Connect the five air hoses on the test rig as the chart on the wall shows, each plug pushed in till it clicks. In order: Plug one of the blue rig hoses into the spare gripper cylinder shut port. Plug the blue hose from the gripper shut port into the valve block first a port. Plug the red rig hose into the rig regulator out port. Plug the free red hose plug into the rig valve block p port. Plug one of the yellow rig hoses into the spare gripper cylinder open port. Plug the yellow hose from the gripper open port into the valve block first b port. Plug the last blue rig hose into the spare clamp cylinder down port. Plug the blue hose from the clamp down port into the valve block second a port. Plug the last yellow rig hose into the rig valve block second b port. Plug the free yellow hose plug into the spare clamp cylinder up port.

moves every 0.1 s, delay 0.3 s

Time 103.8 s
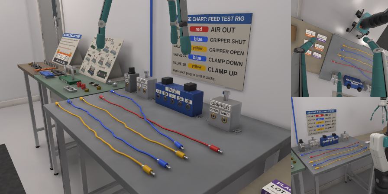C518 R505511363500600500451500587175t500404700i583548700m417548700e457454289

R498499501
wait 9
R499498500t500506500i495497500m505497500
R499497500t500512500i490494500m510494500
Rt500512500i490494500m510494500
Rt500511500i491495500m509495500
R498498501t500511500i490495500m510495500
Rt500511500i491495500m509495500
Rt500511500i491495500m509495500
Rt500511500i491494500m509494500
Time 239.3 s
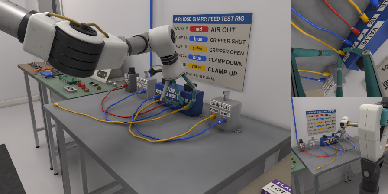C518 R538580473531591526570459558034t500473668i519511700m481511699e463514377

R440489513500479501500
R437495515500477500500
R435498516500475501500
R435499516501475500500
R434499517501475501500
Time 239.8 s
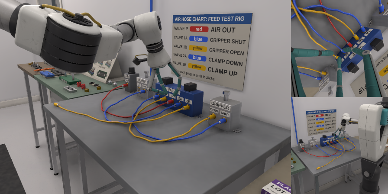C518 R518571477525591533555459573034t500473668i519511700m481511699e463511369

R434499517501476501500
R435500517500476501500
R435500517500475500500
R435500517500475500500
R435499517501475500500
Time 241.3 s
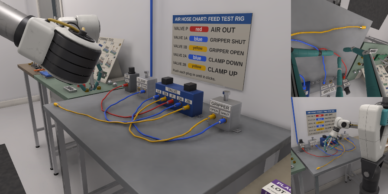C518 R435572497483590539463457583034t500473668i519511700m481511699e461520380

R437502518500476500500
R443506516500478500500
R459512512501484500500
R475516506
R489513502
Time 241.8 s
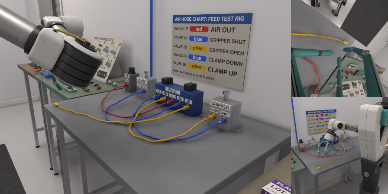C518 R408573504470590531438457565034t500473668i519511700m481511699e458526396

R496507500500499500500
R498502500
hold
hold
hold
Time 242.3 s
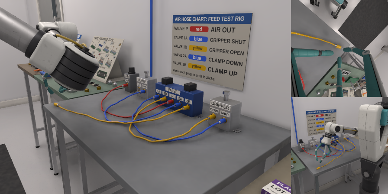C518 R402578505468590529433456560034t500473668i519511700m481511699e455529399

hold
R499505500
R499512500
R498521500
R498527500
R499528500
R499526500
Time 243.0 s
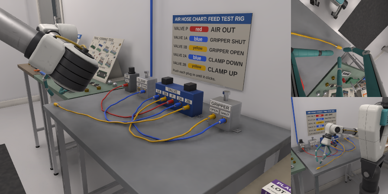C518 R402581505468590529433456560034t500473668i519511700m481511699e455530399

R499521500
R498517500
R498511500
hold
hold
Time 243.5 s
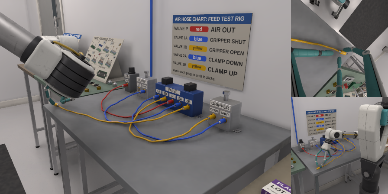C518 R402592505467590529433456560034t500473668i519511700m481511699e452534397

hold
hold
Ri479488492m521488493
hold
Ri480489493m519489493
Ri479492491m522491490
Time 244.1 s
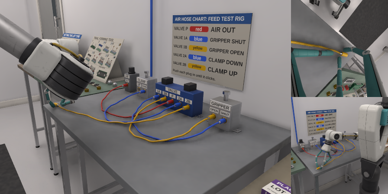C518 R402593505468590529433456560027t500473668i514508698m486508698e452534397

Ri478494490m522493490
Ri479495491m522495491
Ri480497491m521497491
hold
hold
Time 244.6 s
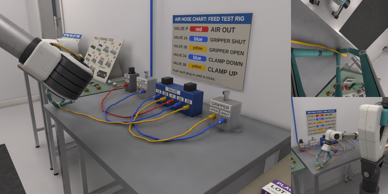C518 R402593506468590529433456560016t500473668i508499695m492499695e452534397

R499492500
R499483500500501500500
R501470501500504500500
R504462501500507500500
R512462504500513500500
R519468506499518500500
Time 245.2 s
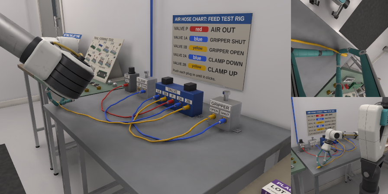C518 R402589506468590530434456561016t500473668i508499695m492499695e453533397

R526478508499522500500
R530487509499523500500
R532493510500524500500
R532497510500524500500
R532498511500524500500
